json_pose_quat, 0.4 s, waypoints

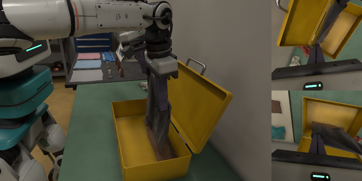R 617 -183 241, 17 3 -98, -22 98 0, 2. L 574 20 286, 31 -2 -95, -64 -74 -19, 2. Base. Camera 521 -600 511, 2 89 -46, 100 -1 3
{"right": {"position": [0.617, -0.183, 0.241], "rotation": [0.088, -0.111, 0.990, 0.007], "gripper": 0.002}, "left": {"position": [0.574, 0.020, 0.286], "rotation": [0.048, -0.921, 0.357, -0.148], "gripper": 0.002}, "base": [0.000, 0.000, 0.000]}

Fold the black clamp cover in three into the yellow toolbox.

{"right": {"position": [0.597, -0.188, 0.225], "rotation": [0.087, -0.112, 0.990, 0.008], "gripper": 0.000}, "left": {"position": [0.554, 0.015, 0.269], "rotation": [0.041, -0.923, 0.357, -0.136], "gripper": 0.000}}
